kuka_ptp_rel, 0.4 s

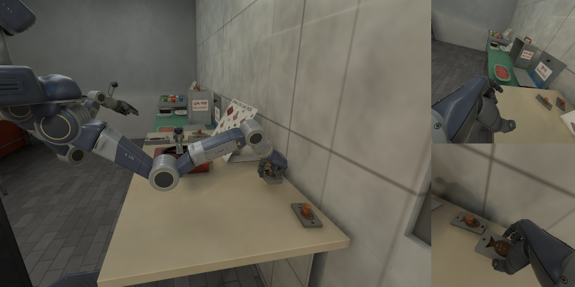R joints 44 59 5 51 13 -73 3, 577 -615 65, 22 21 -95, 71 -70 0, 34, tips 15 13 124, 15 78 125, 6 45 63, -10 43 56, -22 42 51. L joints 10 39 -2 102 3 -78 66, 636 244 200, 66 -49 -58, -60 -80 0, 48, tips 14 -4 124, 15 -90 126, 6 -44 74, -10 -40 66, -21 -39 59. Torso joints 490. Base. Camera -161 -855 443, 79 52 -33, 56 -83 0

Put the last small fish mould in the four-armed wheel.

R: PTP_REL {A1 -4.90, A2 -6.23, A3 -1.44, A4 21.44, A5 -3.09, A6 -14.12, A7 8.40}
R: GRIP(18.7)
